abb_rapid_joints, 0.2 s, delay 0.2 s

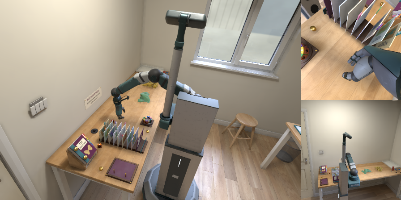R joints -95 59 71 58 -85, 49 556 95, 61 -12 -78, -79 -9 -61, 35, tips 15 22 124, 21 71 126, 4 72 126. Torso joints 701. Base. Camera -954 62 967, 82 22 -53, 31 -95 9
MoveAbsJ [-94.5,59.5,70.6,58.4,-85.2], vmax, fine, tool0;
g_MoveTo 34.7;
Set_thumb [14.9,21.9,124.5];
Set_index [21.0,71.2,125.6];
Set_middle [4.4,71.9,125.8];
Set_torso [700.9];
Set_base [0.0,0.0,0.0];

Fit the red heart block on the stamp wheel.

MoveAbsJ [-96.8,63.9,62.7,59.2,-113.7], vmax, fine, tool0;
Set_thumb [15.0,21.5,124.5];
Set_index [21.0,71.3,125.6];
Set_middle [4.5,72.0,125.7];
